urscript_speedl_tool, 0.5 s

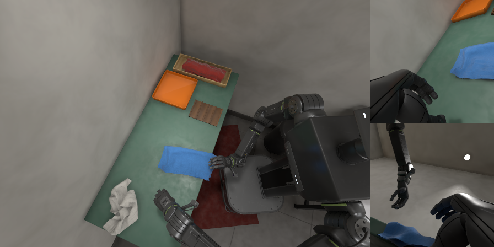R 127 974 163, -97 4 -24, -3 -100 -1, 66, tips 13 0 104, 18 79 105, 3 79 105, -11 79 102, -23 78 91. L -78 841 16, 1 100 0, 69 0 -72, 27, tips 13 -20 104, 18 -59 105, 4 -59 105, -11 -59 102, -24 -60 92. Base. Camera 1783, 0 92 39, 100 1 0

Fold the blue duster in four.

speedl(in_tool([0.002, 0.007, -0.005, 0.00, 0.00, 0.00]), a=5) # right
rq_move(45) # right
set_thumb([0.000, 0.000, 0.000]) # right
set_index([0.000, 0.000, 0.000]) # right
set_middle([0.000, 0.000, 0.000]) # right
set_ring([0.000, 0.000, 0.000]) # right
set_little([0.000, 0.000, 0.000]) # right
speedl(in_tool([0.000, 0.000, 0.000, 0.00, 0.00, 0.00]), a=5) # left
rq_move(170) # left
set_thumb([0.000, 0.000, 0.000]) # left
set_index([0.000, 0.000, 0.000]) # left
set_middle([0.000, 0.000, 0.000]) # left
set_ring([0.000, 0.000, 0.000]) # left
set_little([0.000, 0.000, 0.000]) # left
set_base([0.000, 0.000, 0.000])
